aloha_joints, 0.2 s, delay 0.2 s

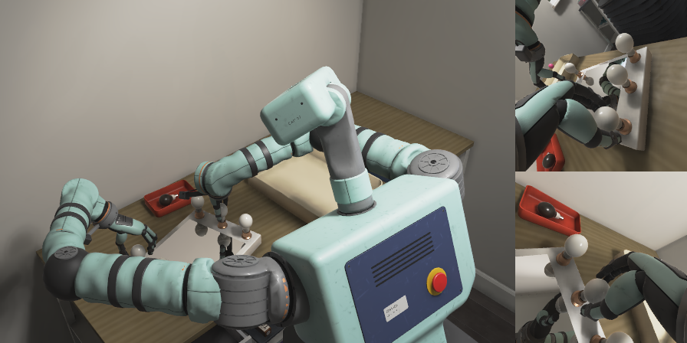R joints 111 24 -83 82 100 -125 165, 616 21 90, 0 0 -100, 77 -63 0, 45, tips 12 10 105, 17 68 106, 3 68 105. L joints 93 70 -73 75 158 -94 -65, 603 263 91, 0 0 -100, 36 93 0, 44, tips 12 -11 105, 18 -68 106, 3 -68 106. Torso joints 52. Base. Camera -345 524 995, 68 -44 -59, -57 -82 -4
[1.615, 1.227, -1.272, 1.309, 2.753, -1.640, -1.129, 0.55, 0.012, -0.011, 0.105, 0.018, -0.068, 0.106, 0.003, -0.068, 0.106, 1.931, 0.411, -1.445, 1.434, 1.746, -2.185, 2.887, 0.56, 0.012, 0.010, 0.105, 0.017, 0.068, 0.106, 0.003, 0.068, 0.105, 0.052, 0.000, 0.000, 0.000]

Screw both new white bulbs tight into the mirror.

[1.515, 1.435, -1.238, 1.650, 2.363, -1.004, -0.633, 0.55, 0.012, -0.011, 0.105, 0.018, -0.068, 0.106, 0.003, -0.068, 0.106, 1.766, 0.605, -1.301, 1.697, 1.306, -1.763, 2.052, 0.56, 0.012, 0.010, 0.105, 0.017, 0.068, 0.106, 0.003, 0.069, 0.105, 0.052, 0.000, 0.000, 0.000]
